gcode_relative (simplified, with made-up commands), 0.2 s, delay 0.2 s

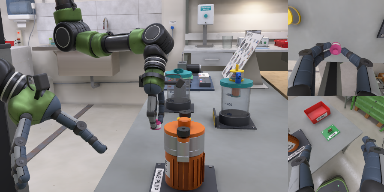R 495 -295 129, 69 -24 -68, -33 -94 0, 126, tips 0 -75 146, 12 74 147, -12 74 147. L 496 99 69, 0 3 -100, 18 -98 -3, 24, tips 0 21 145, 12 -20 146, -12 -19 146. Base. Camera 810 -653 351, -41 88 -25, 91 41 -2

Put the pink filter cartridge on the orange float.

T1 G91 G1 X-0.1 Y0.3 Z0.2
T2 G91 G1 X-5.0 Y41.1 Z19.7 A-0.2 B-0.1 C5.8 S8.5
T2 M100 (thumb) 0.0 -1.0 -1.0
T2 M100 (index) 0.0 1.0 -1.0
T2 M100 (middle) 0.0 2.8 -1.2
